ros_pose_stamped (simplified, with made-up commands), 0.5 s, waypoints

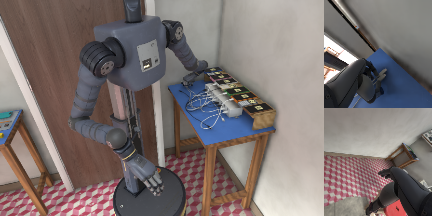R 339 -300 140, 0 0 -100, 99 17 0, 96, tips 15 -12 123, 21 106 124, 4 106 125, -13 107 122, -28 104 102. L -112 665 5, -10 1 -100, 72 70 -7, 5, tips 17 -32 106, 18 -62 108, 6 -43 74, -10 -40 66, -22 -39 60. Base. Camera 752 -673 830, -55 64 -54, 78 62 -5
right_pose: {position: {x: 0.3394, y: -0.3000, z: 0.1400}, orientation: {x: -0.644, y: -0.765, z: 0.002, w: 0.000}}
right_gripper: {position: 0.0960}
right_thumb: {thumb_x: 0.0150, thumb_y: -0.0121, thumb_z: 0.1230}
right_index: {index_x: 0.0211, index_y: 0.1057, index_z: 0.1242}
right_middle: {middle_x: 0.0039, middle_y: 0.1064, middle_z: 0.1253}
right_ring: {ring_x: -0.0126, ring_y: 0.1068, ring_z: 0.1216}
right_little: {little_x: -0.0282, little_y: 0.1044, little_z: 0.1022}
left_pose: {position: {x: -0.1122, y: 0.6648, z: 0.0052}, orientation: {x: -0.390, y: -0.920, z: 0.017, w: 0.047}}
left_gripper: {position: 0.0050}
left_thumb: {thumb_x: 0.0172, thumb_y: -0.0324, thumb_z: 0.1062}
left_index: {index_x: 0.0179, index_y: -0.0617, index_z: 0.1078}
left_middle: {middle_x: 0.0064, middle_y: -0.0431, middle_z: 0.0741}
left_ring: {ring_x: -0.0100, ring_y: -0.0402, ring_z: 0.0658}
left_little: {little_x: -0.0216, little_y: -0.0392, little_z: 0.0596}
base: {forward: 0.0000, left: 0.0000, turn_left: 0.000}

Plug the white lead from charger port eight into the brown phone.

right_pose: {position: {x: 0.3400, y: -0.3006, z: 0.1395}, orientation: {x: -0.644, y: -0.765, z: 0.002, w: 0.000}}
right_thumb: {thumb_x: 0.0149, thumb_y: -0.0120, thumb_z: 0.1231}
right_index: {index_x: 0.0211, index_y: 0.1056, index_z: 0.1243}
right_middle: {middle_x: 0.0039, middle_y: 0.1063, middle_z: 0.1253}
right_ring: {ring_x: -0.0126, ring_y: 0.1067, ring_z: 0.1216}
right_little: {little_x: -0.0282, little_y: 0.1043, little_z: 0.1022}
left_pose: {position: {x: -0.1016, y: 0.6776, z: -0.0004}, orientation: {x: -0.398, y: -0.916, z: 0.016, w: 0.048}}
left_gripper: {position: 0.0053}
left_thumb: {thumb_x: 0.0173, thumb_y: -0.0325, thumb_z: 0.1062}
left_index: {index_x: 0.0174, index_y: -0.0621, index_z: 0.1075}
left_middle: {middle_x: 0.0063, middle_y: -0.0432, middle_z: 0.0743}
left_ring: {ring_x: -0.0100, ring_y: -0.0402, ring_z: 0.0653}
left_little: {little_x: -0.0214, little_y: -0.0393, little_z: 0.0597}
